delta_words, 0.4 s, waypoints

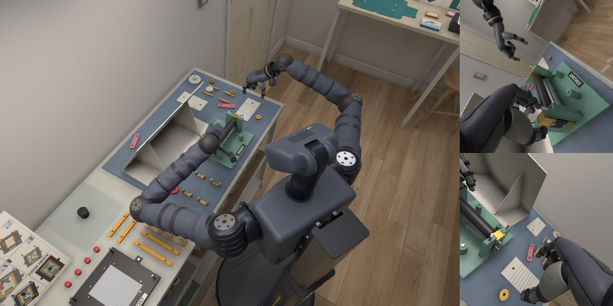R 142 1024 1047, 1 100 0, -95 1 31, 46, tips 15 4 126, 15 88 127, 6 43 72, -10 40 64, -21 39 58. L -28 1062 798, -25 92 29, -49 13 -86, 33, tips 15 -23 125, 21 -72 126, 4 -71 126, -12 -97 122, -27 -88 110. Base. Camera 1194, 3 82 57, 100 -4 0

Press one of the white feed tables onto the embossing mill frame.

R left 9 down 89 away 41 cw 11 open 11t500493498i500508498m500500503r500500502l500500502 L left 27 up 29 near 31 tipnear 7 tipright 6 open 1t500500500i500501499m500499500r500510500l500509500 B500500500
